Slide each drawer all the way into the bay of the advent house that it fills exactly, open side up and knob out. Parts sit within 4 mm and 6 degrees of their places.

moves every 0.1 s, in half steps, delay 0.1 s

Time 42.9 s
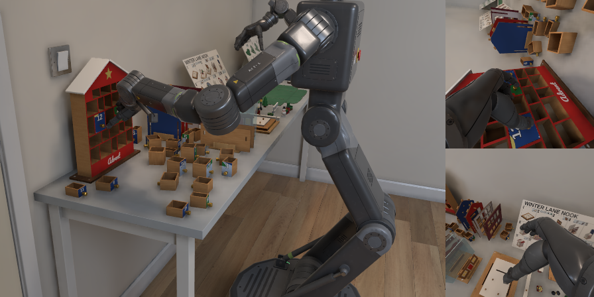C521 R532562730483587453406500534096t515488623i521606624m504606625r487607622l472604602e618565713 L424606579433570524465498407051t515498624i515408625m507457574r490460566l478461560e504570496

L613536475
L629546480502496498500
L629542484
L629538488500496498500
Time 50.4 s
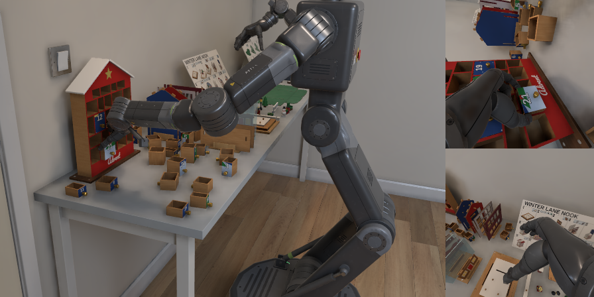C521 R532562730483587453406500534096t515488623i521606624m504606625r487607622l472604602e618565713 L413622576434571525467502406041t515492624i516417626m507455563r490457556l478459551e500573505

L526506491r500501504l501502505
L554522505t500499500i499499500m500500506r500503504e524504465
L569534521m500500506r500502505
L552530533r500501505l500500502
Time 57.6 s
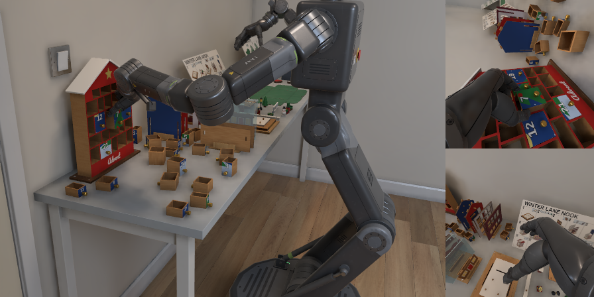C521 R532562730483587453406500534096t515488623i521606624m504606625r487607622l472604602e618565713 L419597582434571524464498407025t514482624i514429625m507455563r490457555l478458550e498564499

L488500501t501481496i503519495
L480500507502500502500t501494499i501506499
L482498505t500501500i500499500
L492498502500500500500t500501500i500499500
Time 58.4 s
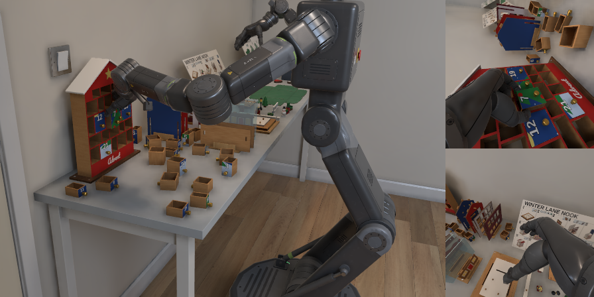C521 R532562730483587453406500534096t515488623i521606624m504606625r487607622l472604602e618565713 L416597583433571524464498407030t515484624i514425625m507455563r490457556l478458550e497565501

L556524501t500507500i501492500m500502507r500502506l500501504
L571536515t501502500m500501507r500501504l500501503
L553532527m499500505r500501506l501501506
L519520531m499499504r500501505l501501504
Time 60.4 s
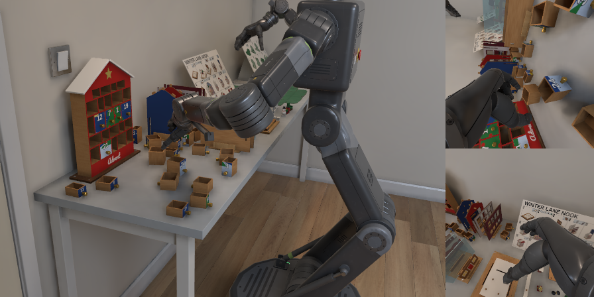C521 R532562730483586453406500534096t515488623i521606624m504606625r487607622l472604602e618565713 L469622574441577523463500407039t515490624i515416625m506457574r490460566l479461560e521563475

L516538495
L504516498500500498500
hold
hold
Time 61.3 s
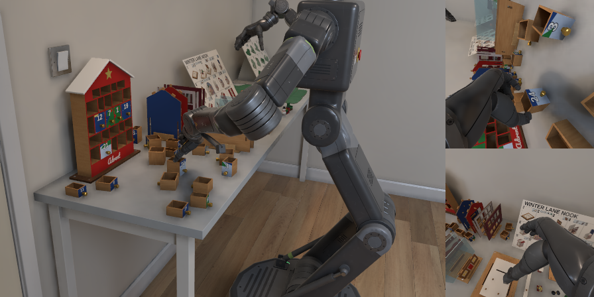C521 R532562730483587453406500534096t515488623i521606624m504606625r487607622l472604602e618565713 L472630573443578524463501407034t515487624i515420625m506457574r490460566l479461560e521565476

L498520500i500505500
L498514500t500497500i500505500
L500506500t500496500i500505500
Li500505500
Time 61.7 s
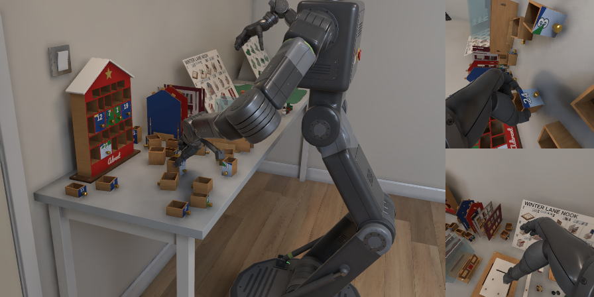C521 R532562730483587453406500534096t515488623i521606624m504606625r487607622l472604602e618565713 L472635573443579523463500407027t515483624i515425625m506457574r490460566l479461560e521567477

hold
Lt501487498i502513497m500500498r500500498l500500498
Lt502478495i503521494m500500497r500500497
L496494498t502476494i503523493m500500497r500500497l501500497
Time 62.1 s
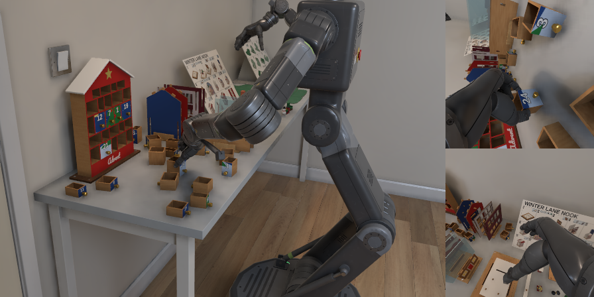C521 R532562730483587453406500534096t515488623i521606624m504606625r487607622l472604602e618565713 L472635573443579523463500407024t515482624i516428625m506457572r490460564l479461558e522567477

L488466493t502474493i502524493m500500497r500500497
L473438485502502502500t502475494m500500497r500500497l501499498
L436436465502504504500m500500497r500500497l500500498e489464485
L400454449502506506500m500500497r500500497l500500498e490484496
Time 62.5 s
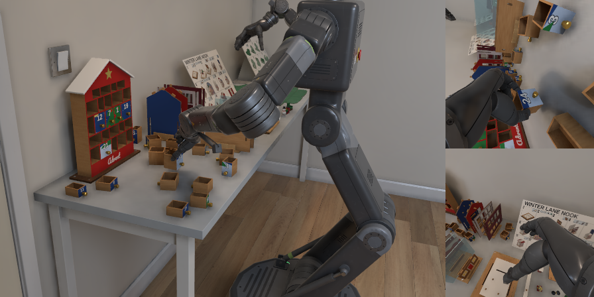C521 R532562730483587453406500534096t515488623i521606624m504606625r487607622l472604602e618565713 L466626570442578524462500408024t515481624i514428625m506457568r490460561l479460555e520562475

L377474440502506506500e485508513
L361486439504506506500t501475494m500500497r500499497l500499498
L354496449504506506500
L356502463504506506500
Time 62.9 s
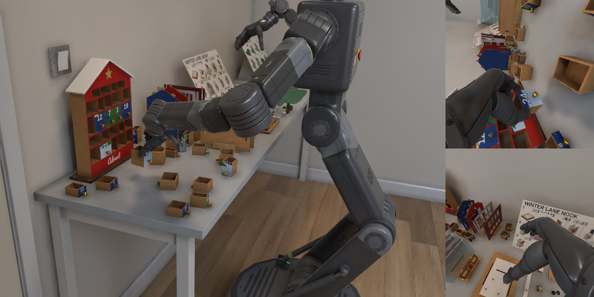C521 R532562730483587453406500534096t515488623i521606624m504606625r487607622l472604602e618565713 L439622559440575528458500409024t515481624i514428625m506457565r490459558l479460553e515566481

L375502484m500499498r500499499l500499498
L406502503500502504500
L443500509
Lm500499500r499499499
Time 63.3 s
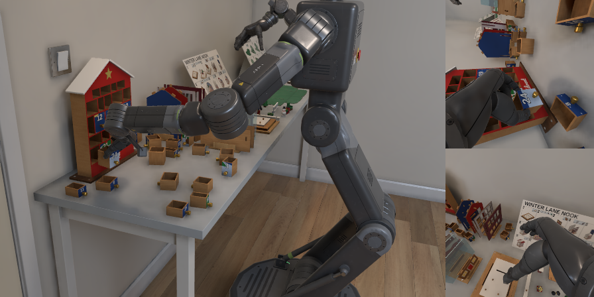C521 R532562730483587453406500534096t515488623i521606624m504606625r487607622l472604602e618565713 L419623558439573531455500411024t515481624i514428625m506456563r490458557l478459551e504571496

L498500498
hold
hold
L494500502
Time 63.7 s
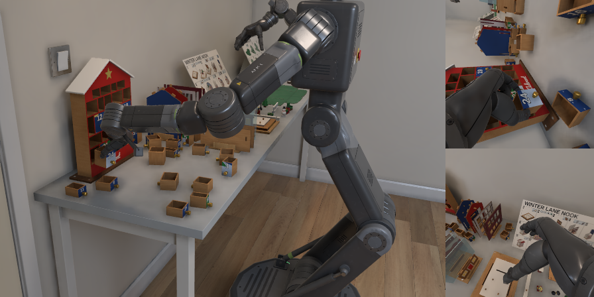C521 R532562730483587453406500534096t515488623i521606624m504606625r487607622l472604602e618565713 L418623558439573530456500410025t515481624i514428625m506455563r490458556l478459551e504571496

L488500503496498502500
L486502503
L486502501498498498500
L477498511496490490500
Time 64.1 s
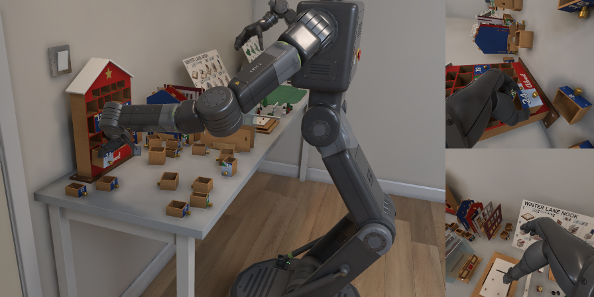C521 R532562730483587453406500534096t515488623i521606624m504606625r487607622l472604602e618565713 L416624558438574528456498410025t515481624i514428625m506455563r490458556l478459551e502571498

L469492519493480484500e469480529
L477492517495482488500e475480519
Le490490506
L500498498
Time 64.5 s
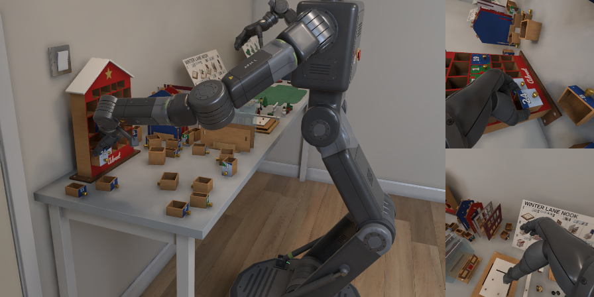C521 R532562730483587453406500534096t515488623i521606624m504606625r487607622l472604602e618565713 L411623561442579520465498406025t515481624i514428625m506455563r490458556l478459551e498568502

hold
hold
hold
L498498500t500481496i503518496
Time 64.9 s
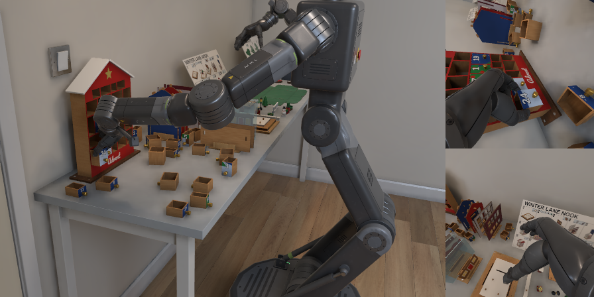C521 R532562730483587453406500534096t515488623i521606624m504606625r487607622l472604602e618565713 L411623561442579520465498406025t515481624i514428625m506455563r490458556l478459551e498568502

L494500502t500493499i501506499
Lt500501500i500499500
L498498500
Lt500502500i500499500
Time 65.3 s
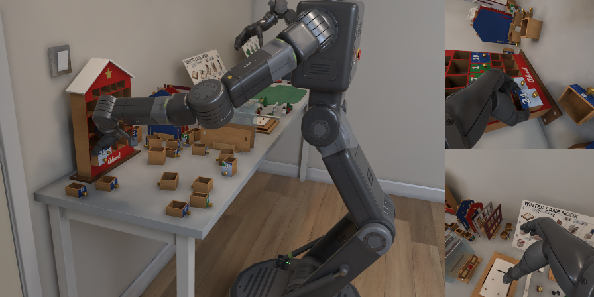C521 R532562730483587453406500534096t515488623i521606624m504606625r487607622l472604602e618565713 L410623561442579520466498406028t515483624i514426625m506455563r490458556l478459551e498568503

L502498498t500502500i500498500
L514500495t500505500i500494500m500501502r500501501l500501501
L530506493t500509500i500489500m500501505r500503503l501502503
L558522509t500513500i500485500m500502507r500502506l501502505
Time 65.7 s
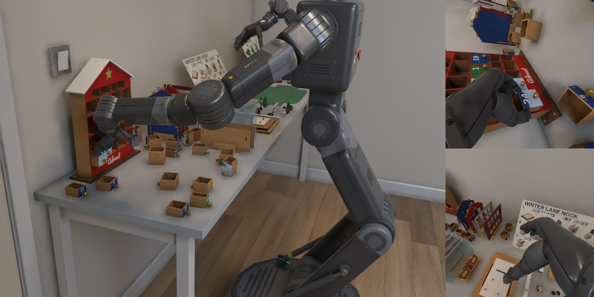C521 R532562730483587453406500534096t515488623i521606624m504606625r487607622l472604602e618565713 L412623561442579520465498406033t515486624i514422625m506456564r490458557l478459551e498568502

L575534530i501489500m500501507
L556532539m500500506r500500503
L520520537r500500502l500499503
L478508531r500500502
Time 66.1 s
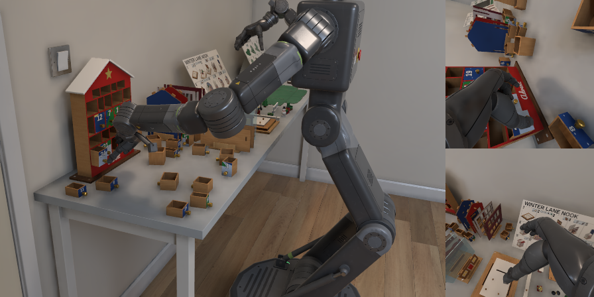C521 R532562730483587453406500534096t515488623i521606624m504606625r487607622l472604602e618565713 L423629567441579520466498406050t515498624i515409625m506457573r490460562l479461556e504572497

L455502526m500500501r500500502l500500502
L457498516r500500502l500500501
L472496509r500500502
L486498503l501500501
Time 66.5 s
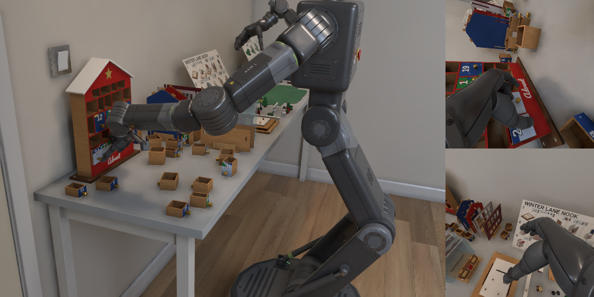C521 R532562730483587453406500534096t515488623i521606624m504606625r487607622l472604602e618565713 L416630571442579520465498406051t515498624i515409625m506457574r490460565l478460559e499572506

L498496498500500498500
L527494487495496486500
L557492475489492471500
L578486466484488449500e498462458
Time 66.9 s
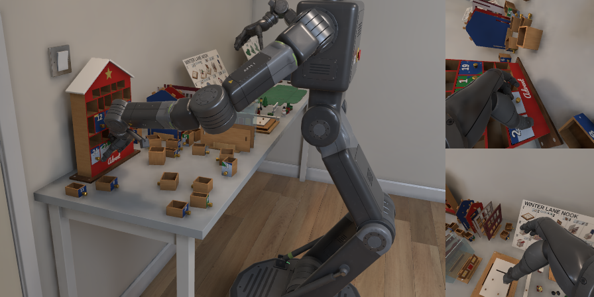C521 R532562730483587453406500534096t515488623i521606624m504606625r487607622l472604602e618565713 L421629569449585515468498405051t515498624i515409625m506457574r490460566l479460559e500570503

L584480462481484429500
L580474460480480419500
L574478460480480415500
L572482459484480413500
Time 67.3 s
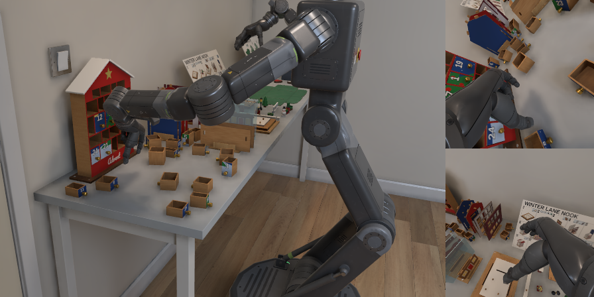C521 R532562730483587453406500534096t515488623i521606624m504606625r487607622l472604602e618565713 L439626561498600499479499402051t515498624i515409625m506457574r490460566l479460559e497563500

L572486459488480413500
L576500456490482417500
L576514456494484428500
L558538467496490456500
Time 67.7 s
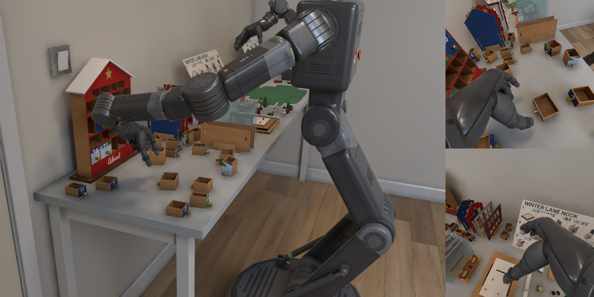C521 R532562730483587453406500534096t515488623i521606624m504606625r487607622l472604602e618565713 L456625552552585496492500400051t515498624i515409625m506457574r490460566l479460559e495565505

L535550482499496482500
L514538493
Le498500502
hold
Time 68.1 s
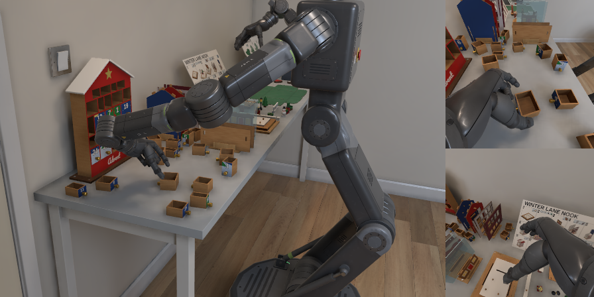C521 R532562730483587453406500534096t515488623i521606624m504606625r487607622l472604602e618565713 L461632550559581497494500400051t515498624i515409625m506457574r490460566l479460559e496568507

hold
hold
L502510498t500495500i500505500
L500520500
L500526500t500495500i500505500
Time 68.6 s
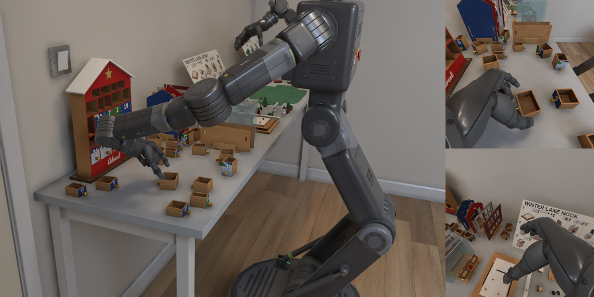C521 R532562730483587453406500534096t515488623i521606624m504606625r487607622l472604602e618565713 L461634550559581496494500400047t515496624i515411625m506457574r490460566l479460559e496568508

L500524500t500496500i500505500
L500518500t500496500i500505500
L500512500t500496500i500505500
Lt500496500i500505500
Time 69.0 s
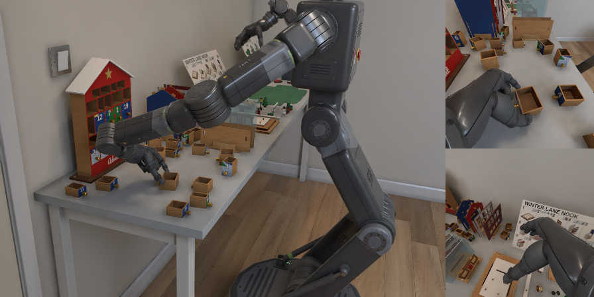C521 R532562730483587453406500534096t515488623i521606624m504606625r487607622l472604602e618565713 L461638550559581496494500400039t515491624i515417625m506457574r490460566l479460559e495570511

L500502498
Lt501487499i501514499m500500498r500500498l500500498
Lt501477497i502523496m500500497r500500497
Lt501474496i502526495m500500497r500500497l501500497
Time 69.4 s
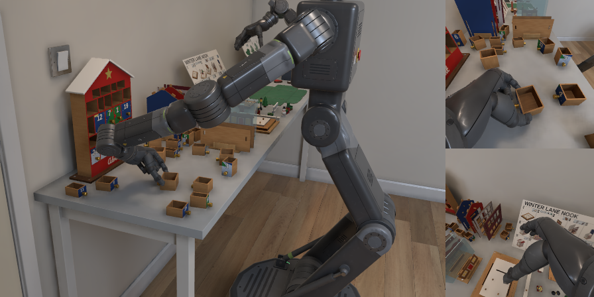C521 R532562730483587453406500534096t515488623i521606624m504606625r487607622l472604602e618565713 L461639550559581496494500400036t515489624i515420625m506457572r490460564l479460558e495570511

L500496498498498500500t502473495i503527494m500500497r500500497
L500480498490486498500m500500497r500500497l501500498
L498464500478472495500m500500497r500500497l500500498
L492462500464454494500t501473495m500500497r500500497l500500498
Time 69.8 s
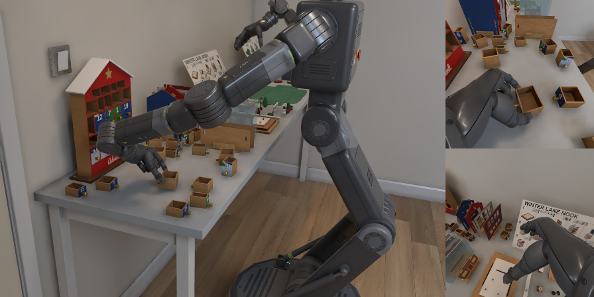C521 R532562730483587453406500534096t515488623i521606624m504606625r487607622l472604602e618565713 L460635550560580496503492400036t515489624i516420625m506457569r490460561l479460555e497569506

L486470501454442496500
L484480501450434500500m500500497r500499497l500499498
L480484501452432506500e510460450
L478488503455432512500m500500497l500499498
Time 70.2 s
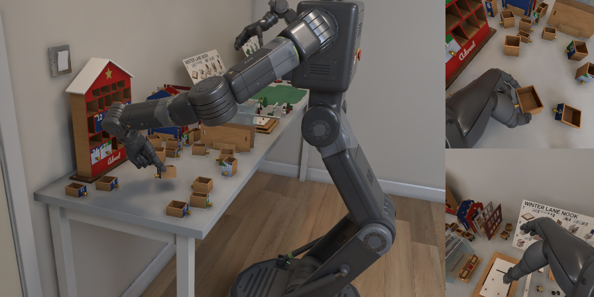C521 R532562730483587453406500534096t515488623i521606624m504606625r487607622l472604602e618565713 L457631551562578496544461419036t515488624i516420625m506456565r490460558l478459553e500562494

L476488503457432518500
L476488505461432524500t502473495m500499498r500499499l500499499
L472484505464432532500
L470482505470432539500
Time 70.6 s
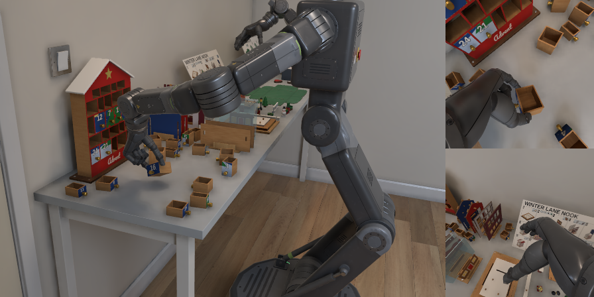C521 R532562730483587453406500534096t515488623i521606624m504606625r487607622l472604602e618565713 L452629551552585500576453455036t515488624i516420625m506456563r490459557l478459551e501557489

L470482505476432545500m500499500r499498499
L468478504484434547500
L468478504492434550500
L466474506501434552500
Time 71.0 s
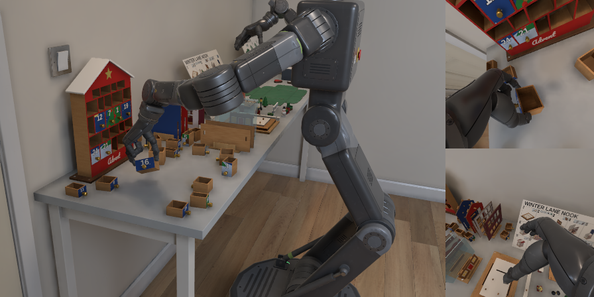C521 R532562730483587453406500534096t515488623i521606624m504606625r487607622l472604602e618565713 L444625553518598504598482508036t515488624i516420625m506455563r490457556l478458551e502556487

L466474506509436555500
L464472506519438553500
L464472506528438549500
L462472506534438546500e499536526
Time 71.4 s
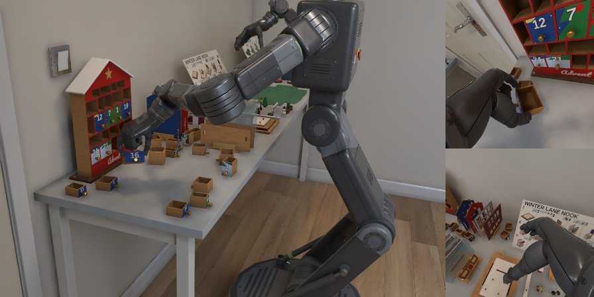C521 R532562730483587453406500534096t515488623i521606624m504606625r487607622l472604602e618565713 L435619555477596515586512550036t515488624i516420625m506455563r490457556l478458551e503563490

L462472508540438542500e496536532
L458476508546440536500t503473495e498536536
L455480510551444530500
L453488512541456520500
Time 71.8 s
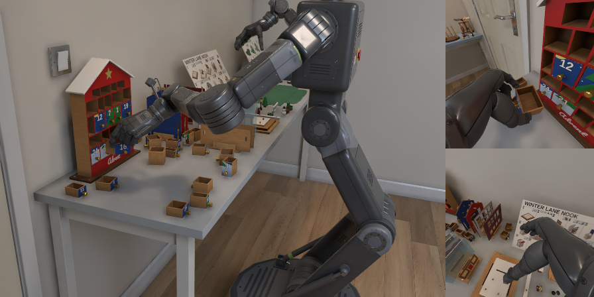C521 R532562730483587453406500534096t515488623i521606624m504606625r487607622l472604602e618565713 L426614557445580526554509584036t515488624i516420625m506455563r490457556l478458551e503570498

L455494514529472511500
L472496509516486507500
hold
hold
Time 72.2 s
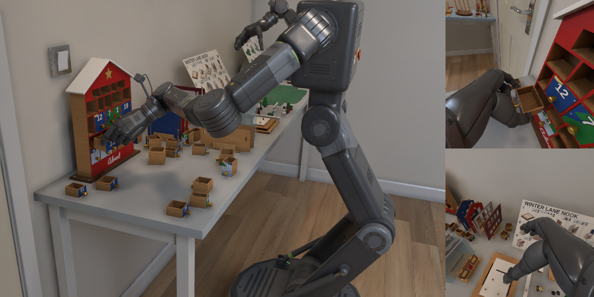C521 R532562730483587453406500534096t515488623i521606624m504606625r487607622l472604602e618565713 L419613560437572529541500591036t515488624i516420625m506455563r490457556l478458551e502574503

hold
L500500498
L498500500
L490500502502500500500
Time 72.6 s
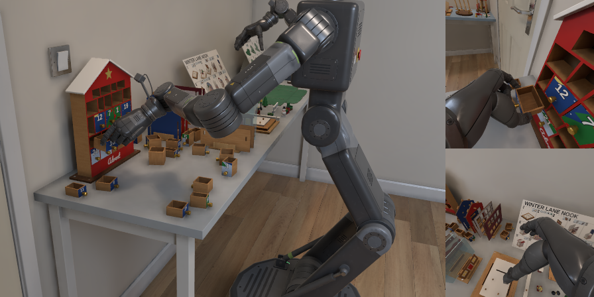C521 R532562730483587453406500534096t515488623i521606624m504606625r487607622l472604602e618565713 L419613560437572529542500591036t515488624i516420625m506455563r490457556l478458551e502574503

L484500501
L482502499
L482502499500498498500
L476494509495490486500
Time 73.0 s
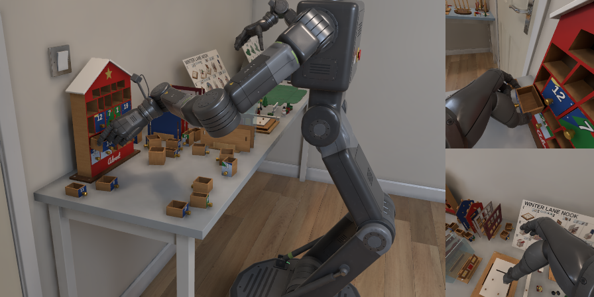C521 R532562730483587453406500534096t515488623i521606624m504606625r487607622l472604602e618565713 L416614560437572529541499591036t515488624i516420625m506455563r490457556l478458551e501574505

L469488519489484475500
L475488515491488480500
hold
hold
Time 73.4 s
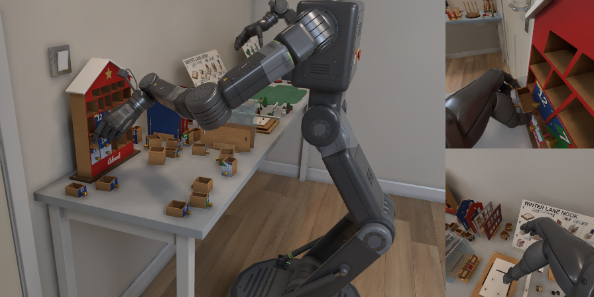C521 R532563731483587453406500534096t515488623i521606624m504606625r487607622l472604602e618565713 L411612563445581520534500594036t515489624i516420625m506455563r490457556l478458551e495572515

hold
hold
hold
L488498503t502479498i501521497e492492508
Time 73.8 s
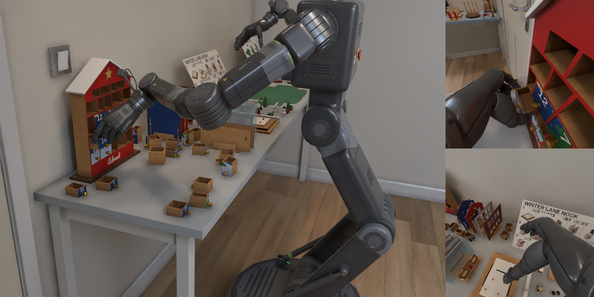C521 R532562730483587453406500534096t515488623i521606624m504606625r487607622l472604602e618565713 L412612562445581521534500594036t515489624i516420625m506455563r490457556l478458551e495572515

L478498507500500498500t500493500i500507500
L482498505t500501500i500499500
L494500502502500500500t500501500i501499500
Lt500501500i501498500
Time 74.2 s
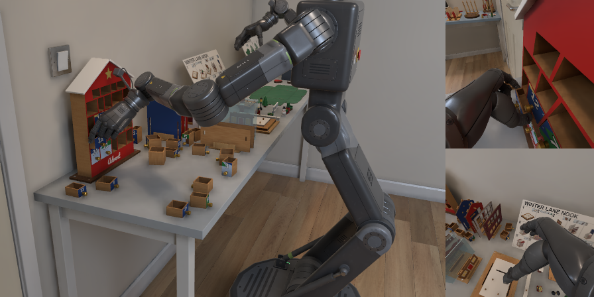C521 R532562730483587453406500534096t515488623i521606624m504606625r487607622l472604602e618565713 L409612564445581521534499594040t516491624i515418625m506455563r490457556l478458551e494571517

L504500496500500502500t500502500i500498500
L514500493t500504500i500496500m500501502r500501501l500501501
L528504491t500502500m500501505r500501502l500500503
L554516505m500500506r500502506l500501504
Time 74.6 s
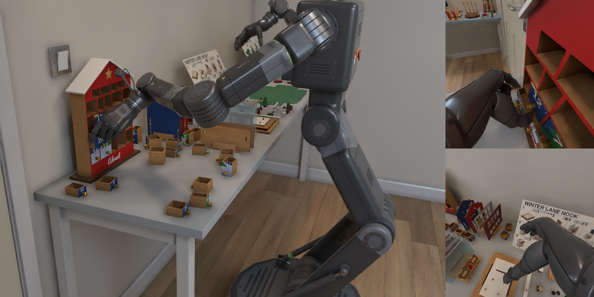C521 R532562730483587453406500534096t515488623i521606624m504606625r487607622l472604602e618565713 L411613563445581521534500594044t516494624i516414625m506456565r490458557l478459552e495572515

L571524521i499499500m500500506r500501504
L554522533t499499500m500500506l501502505
L520514533m500501505r500502503l501502503
L487506527t500499500r501502503l501501503e488498531
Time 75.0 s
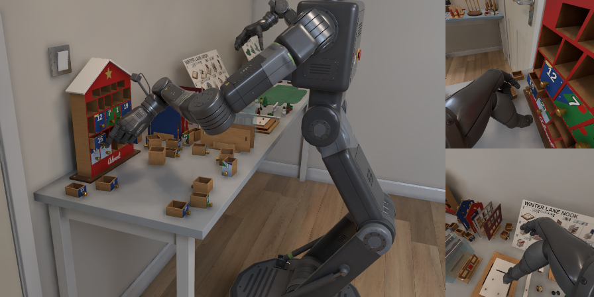C521 R532562730483587453406500534096t515488623i521606624m504606625r487607622l472604602e618565713 L421617569444580521534500594044t515493624i515413625m506456573r490460562l478461558e498576516

L469502519r500501503e483490529
L467498510
L478500505r500499501l500500501
L488496501r500499501
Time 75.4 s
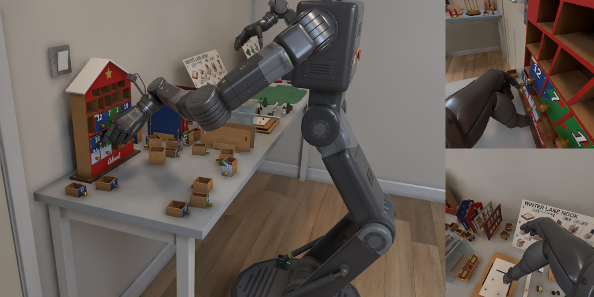C521 R532562730483587453406500534096t515488623i521606624m504606625r487607622l472604602e618565713 L416617572445581520534500594043t515493624i515413625m506456574r490461565l478461559e495575521

L498498500500502500500r500499501
L518496491492516496500
L539498482484532491500r500500501
L549496476477552483500
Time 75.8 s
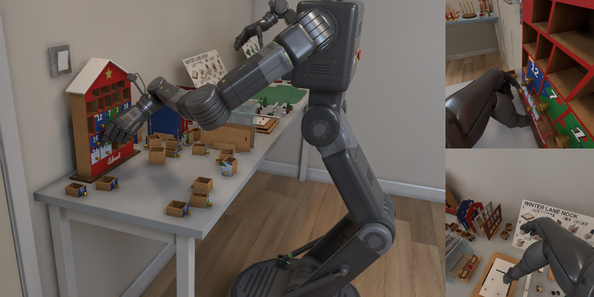C521 R532562730483587453406500534096t515488623i521606624m504606625r487607622l472604602e618565713 L419617571449583522544503590043t515493624i515413625m506456574r490460566l478461560e496574517

L551498476471568477500
L549496476471576471500e508450414
L551498476474576467500e508444420
L551498476480576463500e509442428
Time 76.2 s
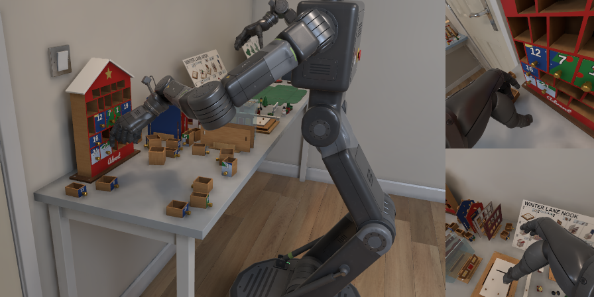C521 R532562730483587453406500534096t515488623i521606624m504606625r487607622l472604602e618565713 L430617566478595523582506556043t515493624i515413625m506456574r490460566l478461560e498566500

L555500477484578459500
L555498477490576455500
L557500477494574454500
L557502477500572450500
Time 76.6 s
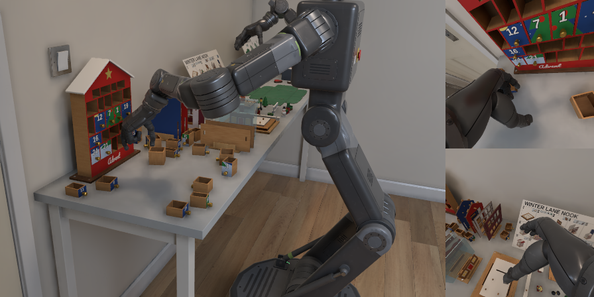C521 R532562730483587453406500534096t515488623i521606624m504606625r487607622l472604602e618565713 L443618562518597515598481507043t515493624i515413625m506456574r490460566l478461560e501556489

L559504477507572448500
L561508477513572447500
L563508475519570447500
L567510475527568447500
